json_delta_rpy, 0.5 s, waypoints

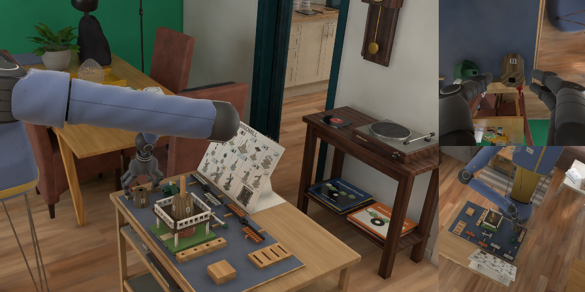R 620 96 95, 8 32 -94, -97 24 0, 77, tips 0 -51 176, 15 48 178, -15 49 178. Base. Camera -175 -1420 1126, 55 71 -44, 80 -60 4

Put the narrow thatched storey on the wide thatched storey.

{"arm": {"position": {"x": 1.3, "y": 8.7, "z": -24.2}, "grip": 0.51, "thumb": {"thumb_x": 0.0, "thumb_y": -0.6, "thumb_z": 0.0}, "index": {"index_x": 0.0, "index_y": 0.2, "index_z": 0.0}, "middle": {"middle_x": 0.0, "middle_y": 0.3, "middle_z": 0.0}}}
